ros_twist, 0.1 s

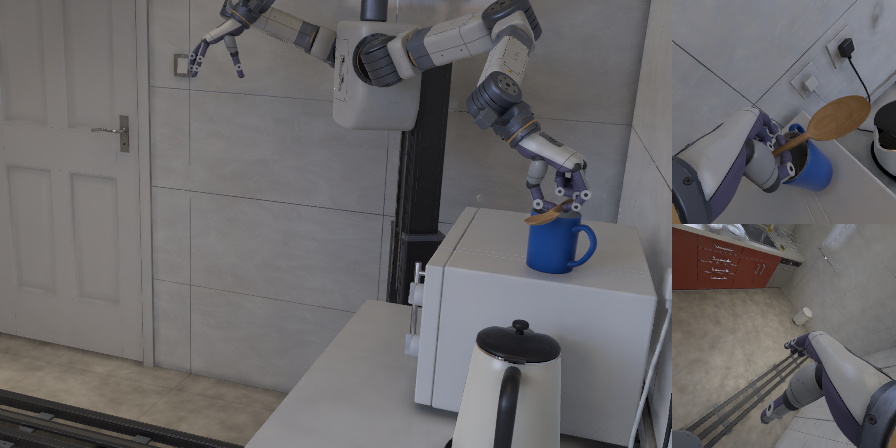R 451 0 514, 0 0 -100, 100 0 0, 96, tips 15 -12 123, 21 106 124, 4 106 125, -13 107 122, -28 104 102. L -64 863 363, -14 12 -98, 73 -66 -18, 2, tips 18 -33 107, 19 -55 108, 6 -45 64, -10 -42 58, -22 -41 52. Base. Camera 538 1905 636, -21 -94 -26, -98 20 5

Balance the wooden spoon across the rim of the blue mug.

right_twist: {linear: {x: 0.000, y: 0.000, z: 0.000}, angular: {x: 0.00, y: 0.00, z: 0.00}}
right_gripper: {position: 0.096}
right_thumb: {thumb_x: 0.000, thumb_y: 0.000, thumb_z: 0.000}
right_index: {index_x: 0.000, index_y: 0.000, index_z: 0.000}
right_middle: {middle_x: 0.000, middle_y: 0.000, middle_z: 0.000}
right_ring: {ring_x: 0.000, ring_y: 0.000, ring_z: 0.000}
right_little: {little_x: 0.000, little_y: 0.000, little_z: 0.000}
left_twist: {linear: {x: 0.002, y: 0.000, z: -0.026}, angular: {x: 0.00, y: 0.00, z: 0.00}}
left_gripper: {position: 0.000}
left_thumb: {thumb_x: 0.000, thumb_y: 0.000, thumb_z: 0.000}
left_index: {index_x: 0.000, index_y: 0.000, index_z: 0.000}
left_middle: {middle_x: 0.000, middle_y: 0.000, middle_z: 0.000}
left_ring: {ring_x: 0.000, ring_y: 0.000, ring_z: 0.000}
left_little: {little_x: 0.000, little_y: 0.000, little_z: 0.000}
cmd_vel: {linear: {x: 0.000, y: 0.000}, angular: {z: 0.00}}
